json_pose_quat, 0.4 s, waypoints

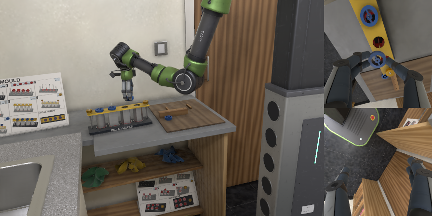R 179 -159 904, 26 16 -95, 72 62 30, 126, tips 0 -75 146, 12 74 147, -12 74 147. L 444 549 1020, 0 0 -100, 96 -29 0, 32, tips 0 25 145, 12 -25 147, -12 -24 146. Base. Camera -814 583 1384, 93 -14 -33, -17 -98 -6
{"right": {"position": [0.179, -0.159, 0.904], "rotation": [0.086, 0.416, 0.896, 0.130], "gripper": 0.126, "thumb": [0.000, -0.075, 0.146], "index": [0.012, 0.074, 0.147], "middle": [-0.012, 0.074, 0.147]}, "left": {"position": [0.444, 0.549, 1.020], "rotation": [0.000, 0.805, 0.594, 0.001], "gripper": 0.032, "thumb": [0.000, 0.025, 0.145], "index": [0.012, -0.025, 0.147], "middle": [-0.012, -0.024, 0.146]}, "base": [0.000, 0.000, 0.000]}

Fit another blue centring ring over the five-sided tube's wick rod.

{"left": {"position": [0.453, 0.569, 1.014], "rotation": [-0.003, 0.810, 0.586, -0.003], "gripper": 0.017, "thumb": [0.000, 0.015, 0.142], "index": [0.012, -0.015, 0.144], "middle": [-0.012, -0.016, 0.144]}}
